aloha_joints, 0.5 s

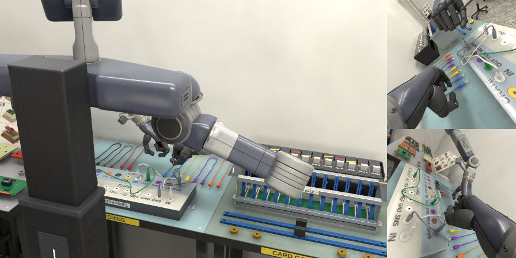R joints 90 70 -116 126 87 -31 -34, 347 -121 120, 17 29 -94, 47 82 33, 0, tips 36 68 101, 21 41 67, 5 40 67, -10 37 60, -22 37 59. L joints 30 83 -107 82 115 -45 -52, 468 13 73, 0 -1 -100, 0 100 -1, 6, tips 18 -32 106, 18 -62 108, 7 -43 75, -10 -40 66, -21 -39 60. Torso joints 559. Base. Camera -829 -551 787, 88 28 -39, 31 -95 1
[0.515, 1.447, -1.860, 1.435, 2.007, -0.785, -0.908, 0.06, 0.018, -0.032, 0.106, 0.018, -0.062, 0.108, 0.007, -0.043, 0.075, -0.010, -0.040, 0.066, -0.021, -0.039, 0.060, 1.570, 1.225, -2.018, 2.205, 1.517, -0.533, -0.600, 0.00, 0.036, 0.068, 0.101, 0.021, 0.041, 0.067, 0.005, 0.040, 0.067, -0.010, 0.037, 0.060, -0.022, 0.037, 0.059, 0.559, 0.000, 0.000, 0.000]

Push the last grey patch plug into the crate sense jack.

[0.515, 1.447, -1.860, 1.434, 2.007, -0.785, -0.908, 0.06, 0.018, -0.032, 0.106, 0.018, -0.062, 0.108, 0.007, -0.044, 0.074, -0.010, -0.040, 0.065, -0.021, -0.039, 0.060, 1.582, 1.148, -2.138, 2.120, 1.476, -0.481, -0.699, 0.00, 0.035, 0.065, 0.103, 0.021, 0.042, 0.064, 0.006, 0.040, 0.063, -0.010, 0.037, 0.059, -0.022, 0.037, 0.055, 0.559, 0.000, 0.000, 0.000]
